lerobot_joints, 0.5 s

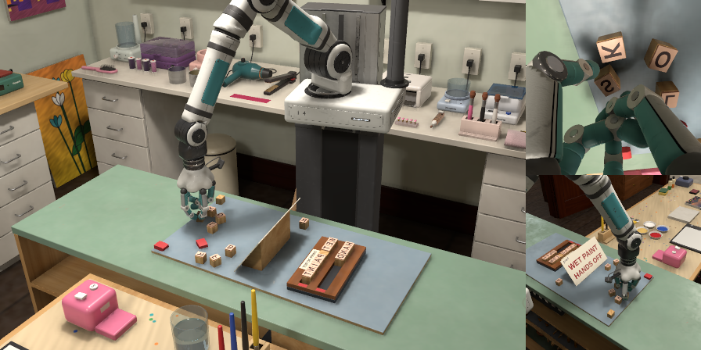R joints 30 42 108 0 30 -45, 497 -252 42, 0 0 -100, 96 27 0, 30, tips 0 -37 147, -14 4 118, 9 13 146, -10 13 147, 20 7 91. Torso joints 723. Base. Camera 1795 496 927, -82 -34 -46, -37 93 -4
{"j1.pos": 30.0, "j2.pos": 42.3, "j3.pos": 107.6, "j4.pos": 0.0, "j5.pos": 30.0, "j6.pos": -45.4, "grip.pos": 19, "thumb_x.pos": 0.0, "thumb_y.pos": -36.6, "thumb_z.pos": 146.7, "index_x.pos": -13.8, "index_y.pos": 4.2, "index_z.pos": 118.5, "middle_x.pos": 9.1, "middle_y.pos": 12.6, "middle_z.pos": 146.3, "ring_x.pos": -9.6, "ring_y.pos": 13.4, "ring_z.pos": 146.9, "little_x.pos": 19.9, "little_y.pos": 7.0, "little_z.pos": 91.5, "t1.pos": 722.9, "forward.pos": 0.0, "left.pos": 0.0, "turn_left.pos": 0.0}

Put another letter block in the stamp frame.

{"j1.pos": 30.1, "j2.pos": 43.0, "j3.pos": 107.4, "j4.pos": 0.0, "j5.pos": 29.5, "j6.pos": -45.4, "grip.pos": 16, "thumb_x.pos": 0.0, "thumb_y.pos": -33.6, "thumb_z.pos": 148.7, "index_x.pos": -16.7, "index_y.pos": 5.3, "index_z.pos": 114.8, "middle_x.pos": 7.1, "middle_y.pos": 10.6, "middle_z.pos": 146.3, "ring_x.pos": -7.6, "ring_y.pos": 11.4, "ring_z.pos": 146.9, "little_x.pos": 19.6, "little_y.pos": 6.6, "little_z.pos": 93.0, "t1.pos": 722.9, "forward.pos": 0.0, "left.pos": 0.2, "turn_left.pos": 0.0}
